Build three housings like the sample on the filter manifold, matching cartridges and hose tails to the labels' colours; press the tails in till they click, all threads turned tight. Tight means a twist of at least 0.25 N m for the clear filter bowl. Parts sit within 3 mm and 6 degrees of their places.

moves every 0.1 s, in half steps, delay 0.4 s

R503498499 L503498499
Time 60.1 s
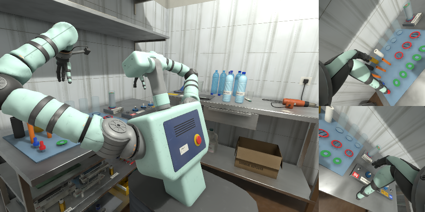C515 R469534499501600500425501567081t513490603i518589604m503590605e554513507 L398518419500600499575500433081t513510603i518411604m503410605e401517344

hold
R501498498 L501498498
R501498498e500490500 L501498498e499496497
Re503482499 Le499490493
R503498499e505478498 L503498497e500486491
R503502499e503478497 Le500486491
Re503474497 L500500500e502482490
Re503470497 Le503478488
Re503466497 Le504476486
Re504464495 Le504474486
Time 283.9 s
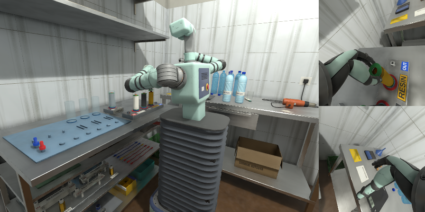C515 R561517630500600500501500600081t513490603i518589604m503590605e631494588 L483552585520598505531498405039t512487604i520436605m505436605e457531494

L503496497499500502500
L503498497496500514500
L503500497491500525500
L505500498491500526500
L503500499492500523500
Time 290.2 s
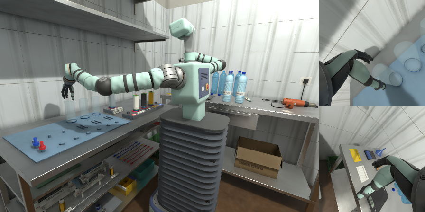C515 R561517630500600500501500600081t513490603i518589604m503590605e631494588 L358556488500600500585500447072t513503604i520419605m505418605e437526434

L503510499
hold
hold
hold
Lt500493500i500506500m500506500
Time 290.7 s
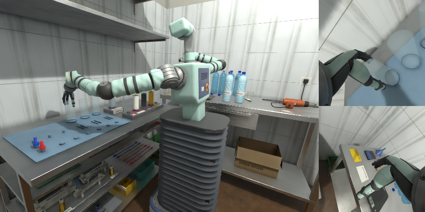C515 R561517630500600500501500600081t513490603i518589604m503590605e631494588 L358565488500600500585500447072t513503604i520419605m505418605e438530434

Lt500488500i500511500m500512500
Lt500487500i500512500m500512500
Lt500488500i500512500m500512500
Lt500495500i500501500m500501500
Lt501483499i499505500m500506499
Lt502471495i499510499m500511497
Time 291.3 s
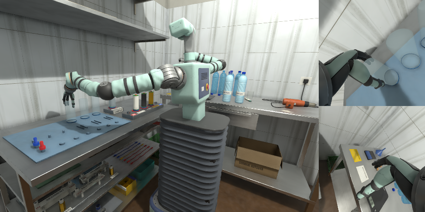C515 R561517630500600500501500600081t513490603i518589604m503590605e631494588 L358565488500600500585500447054t513494604i520428605m505428605e438530434

Lt502469494i499514499m500514497
Lt502469493i499516498m500516496
Li498517498m500517496
hold
hold
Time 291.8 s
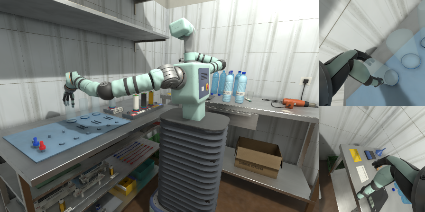C515 R561517630500600500501500600081t513490603i518589604m503590605e631494588 L358565488500600500585500447051t513492604i521429605m505428605e438530434

hold
L503476499
L504452500
L509426504
L516406507500502500500
L522396510
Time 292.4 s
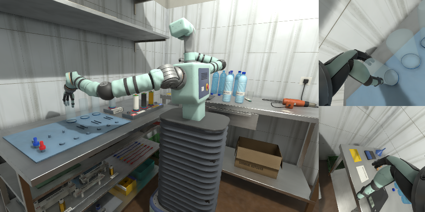C515 R561517630500600500501500600081t513490603i518589604m503590605e631494588 L358563488500600500585500447050t513491605i520429605m505428605e437530434

L524396510500502500500
L527402512
L537416516500502500500
L550440524500504500500
L564460533500506500500
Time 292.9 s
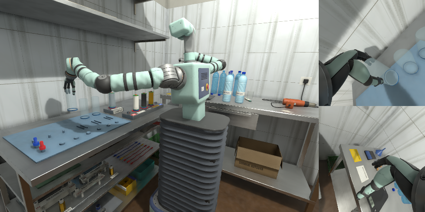C515 R561517630500600500501500600081t513490603i518589604m503590605e631494588 L362539490500600500584500446050t513492605i520429605m505428605e436520434

L581478540500506500500
L592488545501506498500
L595492548501508498500
L596492551501508498500
L598492550501508498500
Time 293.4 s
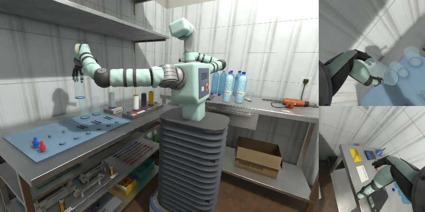C515 R561517630500600500501500600081t513490603i518589604m503590605e631494588 L377525498499600500582501443050t513492605i520429605m505428605e436515432

L598492550501508498500
L596492549501508498500
L596490549501508498500
L596490549501508498500
L596492549501508498500
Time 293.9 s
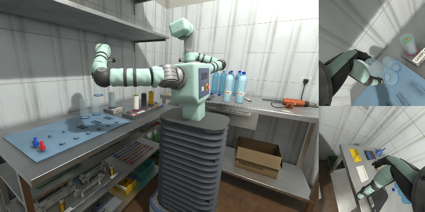C515 R561517630500600500501500600081t513490603i518589604m503590605e631494588 L403524512499600500578501438050t513492605i520429605m505428605e435513432

L596492549501508498500
L598490550501508498500e499478556
L596490549501508498500e502478564
L595492548501508498500e506474566
L588496543501508498500e508476560
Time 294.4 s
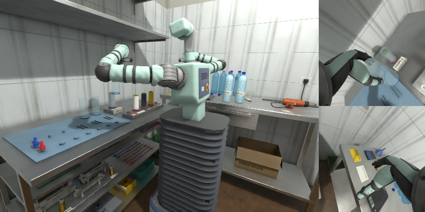C515 R561517630500600500501500600081t513490603i518589604m503590605e631494588 L429522526499600500574501433050t513492605i520429605m505428605e434507442

L575500537501506498500e510484557
L553508523501504498500
L530514511
L512508503
hold
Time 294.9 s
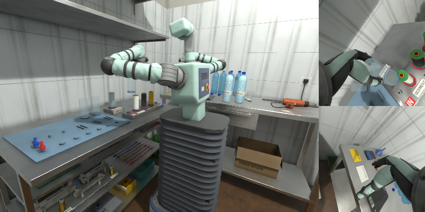C515 R561518630500600500502500600081t513490603i518589604m503590605e631494588 L453521539500600500569500428050t513492605i520429605m505428605e436500458

hold
L502496496
L502498496
L501510498
L499524497
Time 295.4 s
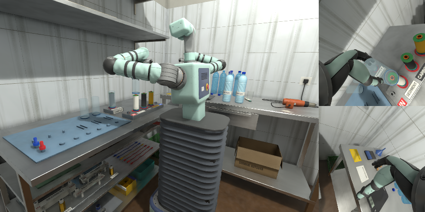C515 R561517630500600500501500600081t513490603i518589604m503590605e631494588 L457524541500600500569500427050t513492605i520429605m505428605e436501461

L500536496
L500546496
L500554496
L502558496e501554498
L502558496
L501560498
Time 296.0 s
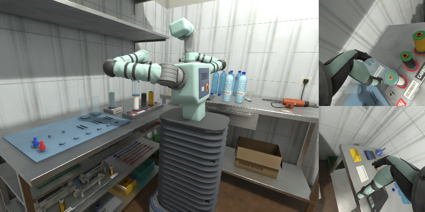C515 R561517630500600500501500600081t513490603i518589604m503590605e631494588 L457531541500600500569500427050t513492605i520429605m505428605e436507461

L501558498
L502554496
L502542496
L502526496
L500510496
